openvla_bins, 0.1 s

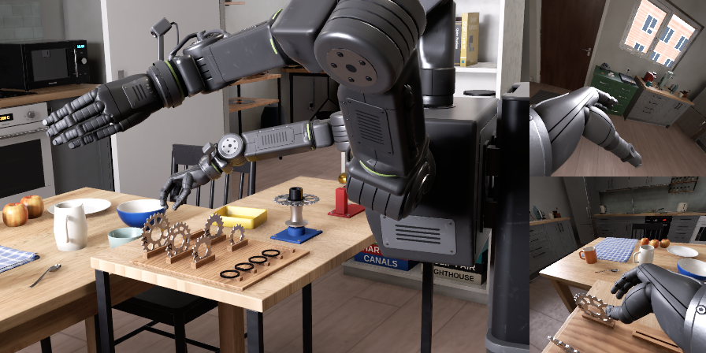R -224 67 1732, -38 85 -36, -82 -13 55, 19, tips 13 23 104, 20 55 105, 5 55 106, -9 34 56, -18 33 50. L -255 -78 978, -82 38 43, 37 -22 90, 81, tips 13 10 103, 18 -89 104, 3 -89 105, -11 -90 102, -24 -88 86. Base. Camera 567, -3 -97 -23

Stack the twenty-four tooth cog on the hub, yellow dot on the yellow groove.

127 132 127 128 128 128 61 128 128 128 128 128 128 128 128 128 128 128 128 128 128 128 128 128 128 128 128 128 255 128 128 128 128 128 128 128 128 128 128 128 128 128 128 128 128 128 128
